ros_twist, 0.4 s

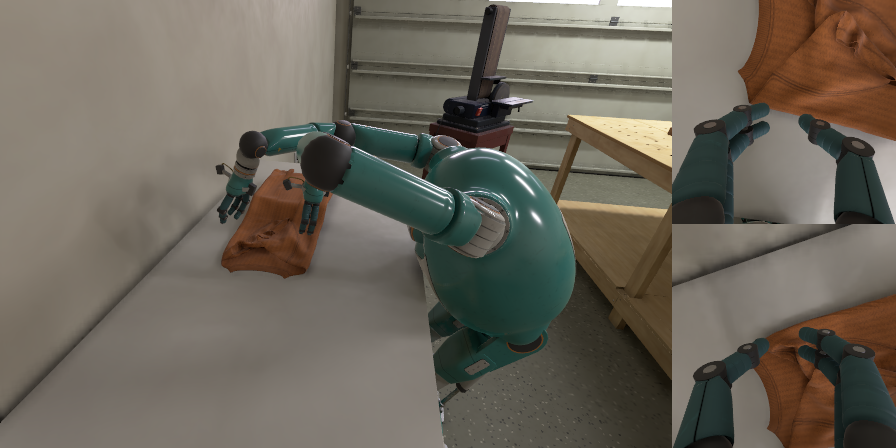R 699 25 125, 38 -1 -92, -21 -98 -8, 32, tips 0 -25 146, 12 24 146, -12 24 147. L 470 31 123, 19 1 -98, 21 -98 3, 32, tips 0 25 146, 12 -24 147, -12 -24 147. Base. Camera 283 892 622, 10 -87 -49, -99 -14 4

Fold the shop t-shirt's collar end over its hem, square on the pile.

right_twist: {linear: {x: -0.006, y: 0.077, z: -0.039}, angular: {x: -0.15, y: -0.02, z: 0.36}}
right_gripper: {position: 0.032}
right_thumb: {thumb_x: 0.000, thumb_y: 0.000, thumb_z: 0.000}
right_index: {index_x: 0.000, index_y: 0.000, index_z: 0.000}
right_middle: {middle_x: 0.000, middle_y: 0.000, middle_z: 0.000}
left_twist: {linear: {x: 0.000, y: 0.078, z: -0.040}, angular: {x: 0.07, y: -0.02, z: -0.39}}
left_gripper: {position: 0.032}
left_thumb: {thumb_x: 0.000, thumb_y: 0.000, thumb_z: 0.000}
left_index: {index_x: 0.000, index_y: 0.000, index_z: 0.000}
left_middle: {middle_x: 0.000, middle_y: 0.000, middle_z: 0.000}
cmd_vel: {linear: {x: 0.000, y: 0.000}, angular: {z: 0.000}}
